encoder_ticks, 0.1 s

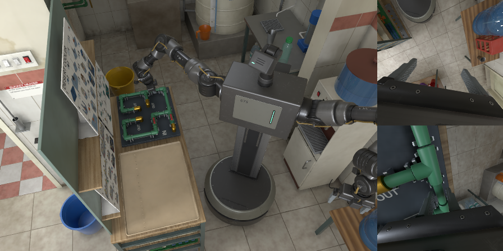R joints 83 125 -132 82 -58 -3 -74, -140 -724 57, -34 1 -94, -79 -55 28, 29. L joints -20 133 24 115 -68 34 138, 419 446 399, 0 0 -100, 0 100 0, 110. Torso joints 821. Camera 1038 70 1549, -53 -25 -81, -38 92 -3
2991,3467,543,2984,1387,2018,1209,29,1817,3557,2317,3359,1271,2434,3623,110,821

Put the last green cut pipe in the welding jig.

2980,3471,556,2997,1383,2016,1214,34,1817,3557,2316,3358,1271,2433,3623,110,821
